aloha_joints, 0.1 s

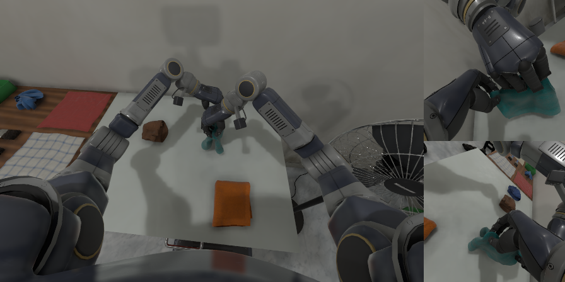R joints 16 56 -58 87 69 -87 -34, 451 26 943, 1 -9 -100, 0 100 -9, 4, tips 16 40 123, 21 59 125, 4 59 125, -13 54 122, -28 55 109. L joints 24 60 -57 66 89 -77 -61, 554 27 944, 3 -20 -98, -3 98 -20, 5, tips 16 -39 123, 21 -59 125, 4 -59 125, -13 -53 122, -28 -55 110. Torso joints 583. Base. Head 5 57. Camera 104 6 1431, 54 5 -84, 9 -100 0
[0.413, 1.050, -0.988, 1.147, 1.556, -1.343, -1.063, 0.05, 0.016, -0.039, 0.123, 0.021, -0.059, 0.125, 0.004, -0.059, 0.125, -0.013, -0.053, 0.122, -0.028, -0.055, 0.110, 0.273, 0.983, -1.020, 1.518, 1.199, -1.524, -0.589, 0.04, 0.016, 0.040, 0.123, 0.021, 0.059, 0.125, 0.004, 0.059, 0.125, -0.013, 0.054, 0.122, -0.028, 0.055, 0.109, 0.583, 0.000, 0.000, 0.000, 0.086, 0.994]

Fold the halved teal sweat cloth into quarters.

[0.439, 0.968, -0.932, 1.143, 1.623, -1.322, -1.159, 0.00, 0.017, -0.058, 0.115, 0.020, -0.046, 0.121, 0.004, -0.052, 0.122, -0.013, -0.053, 0.122, -0.028, -0.055, 0.110, 0.240, 1.021, -1.046, 1.504, 1.174, -1.571, -0.544, 0.00, 0.017, 0.058, 0.116, 0.020, 0.047, 0.121, 0.004, 0.053, 0.122, -0.013, 0.053, 0.121, -0.028, 0.055, 0.109, 0.583, 0.000, 0.000, 0.000, 0.086, 0.994]
